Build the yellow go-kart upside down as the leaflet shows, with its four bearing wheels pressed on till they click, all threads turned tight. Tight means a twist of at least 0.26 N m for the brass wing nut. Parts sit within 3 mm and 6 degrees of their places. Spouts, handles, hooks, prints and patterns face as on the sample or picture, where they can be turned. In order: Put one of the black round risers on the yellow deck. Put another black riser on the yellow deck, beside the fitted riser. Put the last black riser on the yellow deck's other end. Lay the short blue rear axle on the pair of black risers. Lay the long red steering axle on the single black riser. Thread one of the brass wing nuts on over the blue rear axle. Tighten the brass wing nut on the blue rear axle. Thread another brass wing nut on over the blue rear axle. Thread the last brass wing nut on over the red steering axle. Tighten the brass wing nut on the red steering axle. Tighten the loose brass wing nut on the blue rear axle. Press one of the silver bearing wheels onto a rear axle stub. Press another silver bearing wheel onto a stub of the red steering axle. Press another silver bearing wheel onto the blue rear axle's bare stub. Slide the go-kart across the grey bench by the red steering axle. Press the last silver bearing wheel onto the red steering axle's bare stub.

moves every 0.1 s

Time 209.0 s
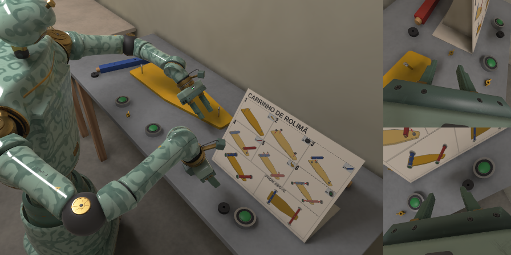C542 R520691395542589517538500408060e446645335 L519689474558569456439500421046e435654548

B516495486
B514496487
B512497489
R499499500 B510498491
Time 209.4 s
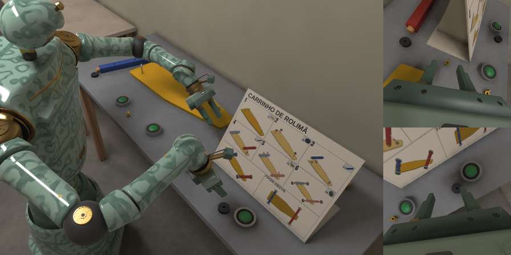C542 R525692387543589516534500406060e448645330 L527689465556569454436500423046e446654543

B509498493
B506498495
B504499497
hold
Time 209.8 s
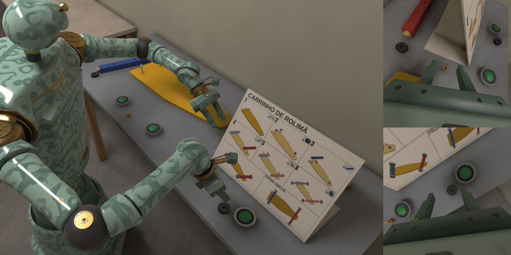C542 R527692384543589515533500406060e449645328 L530689462555569453435500424046e451654541

hold
hold
hold
R502512499 L501511496
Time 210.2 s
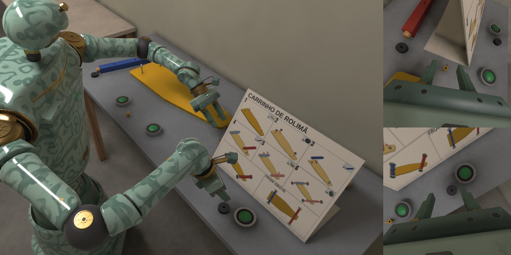C542 R527691384543589515533500406060e449645328 L530689462555569453435500424046e451654541

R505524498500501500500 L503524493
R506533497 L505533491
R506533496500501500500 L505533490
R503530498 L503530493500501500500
